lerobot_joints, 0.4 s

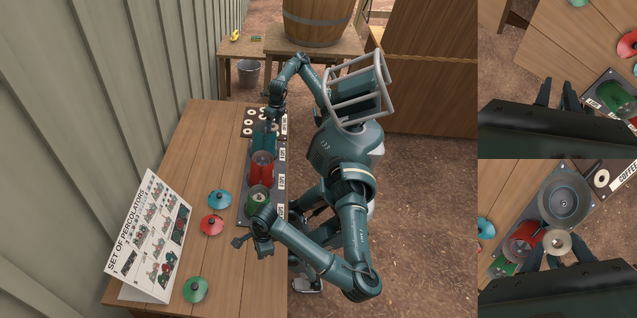R joints 120 57 -97 131 -66 94 -73, 312 -200 244, 0 -1 -100, -55 -83 1, 55. L joints 120 91 -102 116 -82 107 -132, 331 429 223, 1 0 -100, 36 -93 0, 24. Torso joints 369. Base. Camera 347 860 1103, 8 -69 -72, -99 -12 0
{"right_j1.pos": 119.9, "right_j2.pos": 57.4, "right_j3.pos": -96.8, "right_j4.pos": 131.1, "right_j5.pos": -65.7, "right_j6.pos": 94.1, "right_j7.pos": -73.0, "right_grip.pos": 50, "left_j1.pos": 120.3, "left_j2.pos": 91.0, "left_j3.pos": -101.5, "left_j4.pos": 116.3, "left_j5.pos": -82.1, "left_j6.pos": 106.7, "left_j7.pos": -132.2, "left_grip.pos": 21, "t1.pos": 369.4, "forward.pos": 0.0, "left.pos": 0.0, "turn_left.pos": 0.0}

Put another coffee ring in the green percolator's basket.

{"right_j1.pos": 116.6, "right_j2.pos": 36.8, "right_j3.pos": -97.4, "right_j4.pos": 124.9, "right_j5.pos": -67.5, "right_j6.pos": 85.1, "right_j7.pos": -62.3, "right_grip.pos": 46, "left_j1.pos": 120.3, "left_j2.pos": 91.0, "left_j3.pos": -101.5, "left_j4.pos": 116.3, "left_j5.pos": -82.1, "left_j6.pos": 106.6, "left_j7.pos": -132.3, "left_grip.pos": 22, "t1.pos": 369.5, "forward.pos": 0.0, "left.pos": -0.1, "turn_left.pos": 0.0}
